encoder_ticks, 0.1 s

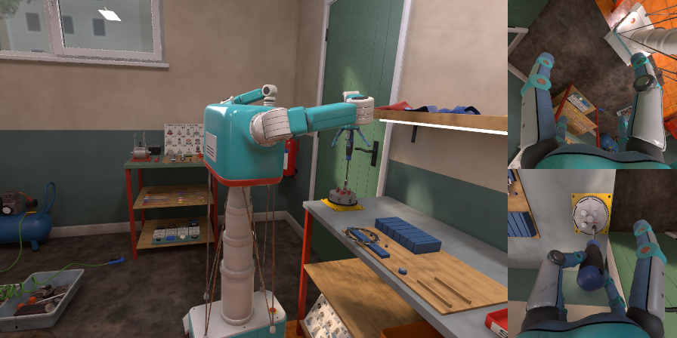R joints 97 31 -68 72 -88 100 -156, 523 -81 293, 6 -6 -100, 79 61 1, 25, tips 0 -20 122, 75 0 122, 0 18 123, -85 0 118. L joints 52 93 -20 129 -65 106 -34, 299 363 330, 0 0 -100, 0 -100 0, 126, tips 0 73 123, 73 0 123, 0 -73 123, -73 0 123. Torso joints 469. Base. Camera -366 -1096 482, 36 90 -24, 93 -36 3
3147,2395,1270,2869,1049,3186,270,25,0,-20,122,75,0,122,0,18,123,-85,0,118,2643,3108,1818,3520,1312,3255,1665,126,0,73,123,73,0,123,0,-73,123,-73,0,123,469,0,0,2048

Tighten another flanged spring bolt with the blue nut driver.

3147,2396,1271,2870,1049,3186,271,10,0,10,101,75,0,122,0,-25,81,-85,0,118,2643,3108,1818,3520,1312,3254,1665,126,0,73,123,73,0,123,0,-73,123,-73,0,123,469,0,0,2048
